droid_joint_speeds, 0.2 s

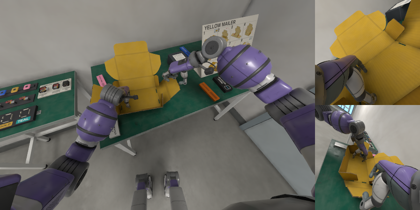R joints 73 43 -50 96 84 -67 -36, 510 -113 918, 2 5 -100, 29 95 6, 30, tips 16 16 107, 16 77 108, 6 44 74, -10 40 66. L joints 36 18 -25 106 3 -77 33, 504 141 796, 0 -1 -100, -100 -8 0, 46, tips 15 -5 123, 15 -88 124, 6 -43 74, -10 -40 66. Torso joints 448. Base. Head -4 59. Camera 145 -5 1317, 52 -4 -86, -7 -100 0

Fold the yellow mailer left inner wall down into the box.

[0.01, -0.13, -0.12, 0.28, -0.94, 0.23, 1.61, 0.55, -0.005, -0.040, 0.062, -0.005, 0.053, 0.081, 0.000, 0.000, 0.000, 0.000, 0.000, 0.000, 0.00, 0.00, 0.00, 0.00, 0.00, 0.00, 0.00, 0.49, 0.000, 0.000, 0.000, 0.000, -0.006, -0.003, 0.000, 0.000, 0.000, 0.000, 0.000, 0.000, 0.000, 0.000, 0.000, 0.00, 0.00, 0.00]
